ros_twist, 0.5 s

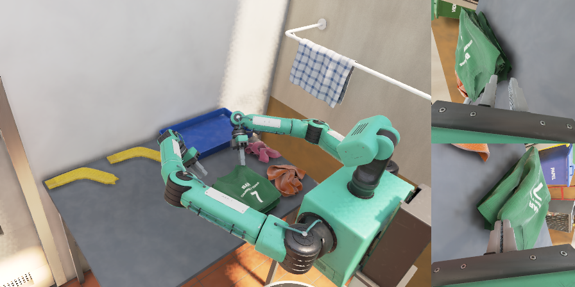R 588 -89 79, -66 38 -65, -56 33 76, 2. L 636 115 88, -66 -38 -65, 56 33 -76, 20. Base. Camera -153 866 1100, 55 -57 -61, -67 -74 9

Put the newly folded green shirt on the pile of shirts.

right_twist: {linear: {x: 0.000, y: -0.001, z: 0.000}, angular: {x: 0.00, y: 0.00, z: 0.00}}
right_gripper: {position: 0.012}
left_twist: {linear: {x: 0.000, y: 0.000, z: 0.000}, angular: {x: 0.00, y: 0.00, z: 0.00}}
left_gripper: {position: 0.020}
cmd_vel: {linear: {x: 0.000, y: 0.000}, angular: {z: 0.000}}
